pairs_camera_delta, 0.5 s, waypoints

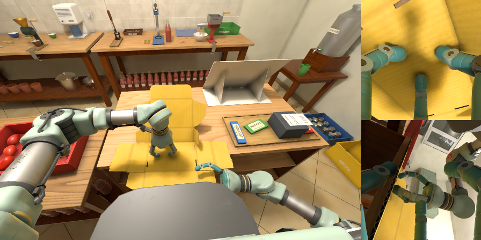R 68 230 511, -100 -4 5, 0 -76 -65, 67, tips 0 -42 146, 36 21 147, -35 21 146. L -75 141 620, 0 68 73, -8 -73 68, 43, tips 0 30 146, 25 -15 146, -26 -15 146. Base. Camera 1415, 0 -68 -73

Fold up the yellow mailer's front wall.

R: position x=-3 y=-72 z=+6 rotation rx=-37.1 ry=+7.1 rz=-0.7 grip=-11 thumb thumb_x=+0 thumb_y=+2 thumb_z=+1 index index_x=+1 index_y=+0 index_z=+0 middle middle_x=+0 middle_y=-1 middle_z=+0 | L: position x=+1 y=+13 z=+11 rotation rx=-0.3 ry=+0.2 rz=-0.1 grip=+16 thumb thumb_x=+0 thumb_y=+5 thumb_z=+1 index index_x=+1 index_y=-2 index_z=+2 middle middle_x=-16 middle_y=-6 middle_z=+4 | base forward=+0 left=+0 turn_left=+0.0
